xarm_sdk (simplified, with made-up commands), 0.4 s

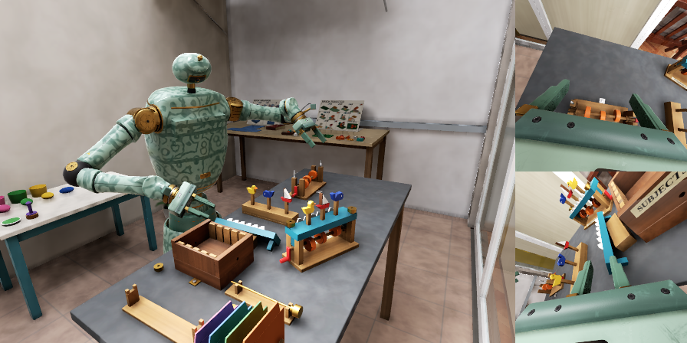R 530 -250 82, 79 49 -37, 19 -77 -61, 31. L 571 327 220, 70 11 -71, 17 -99 2, 110. Base. Camera 1288 -757 503, -68 67 -31, 71 70 -4
right.set_servo_cartesian([529.8, -249.6, 81.5, -120.9, -44.4, -35.6])
right.set_gripper_position(240)
left.set_servo_cartesian([571.4, 326.5, 220.2, 178.3, -44.9, 11.0])
left.set_gripper_position(850)
base.move(0.0, 0.0, 0.0)

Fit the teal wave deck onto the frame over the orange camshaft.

right.set_servo_cartesian([535.2, -253.0, 67.3, -121.8, -44.7, -34.5])
left.set_servo_cartesian([571.4, 326.6, 220.1, 178.3, -44.9, 11.0])
base.move(0.0, 0.1, 0.0)
